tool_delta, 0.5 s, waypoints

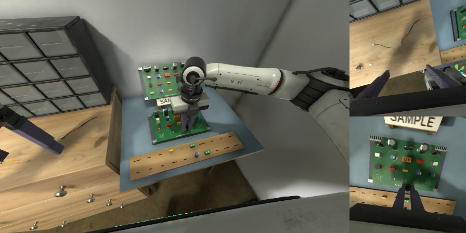R 52 419 301, 0 100 -1, 96 1 26, 16. L -383 292 131, 0 100 0, 99 0 14, 128. Base. Head -8 49. Camera 1328, 0 75 66, 100 0 0

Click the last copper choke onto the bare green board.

R515531512499500499484 L499499500499499500500 B500500500
